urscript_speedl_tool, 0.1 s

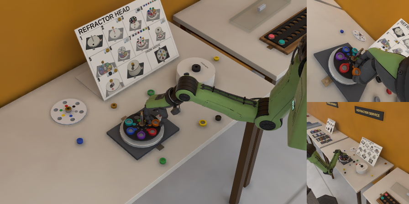R 20 1232 1155, 0 100 0, -89 0 45, 23, tips 14 26 124, 24 63 125, 6 63 126, -10 43 56. Base. Camera 1286, 1 70 71, 100 -1 0

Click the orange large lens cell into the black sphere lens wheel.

speedl(in_tool([-0.004, 0.001, -0.011, 0.00, 0.00, 0.00]), a=5)
rq_move(184)
set_thumb([0.002, -0.020, 0.001])
set_index([-0.006, 0.011, -0.001])
set_middle([0.000, 0.011, -0.001])
set_ring([0.000, 0.000, 0.000])
set_base([0.000, 0.000, 0.00])
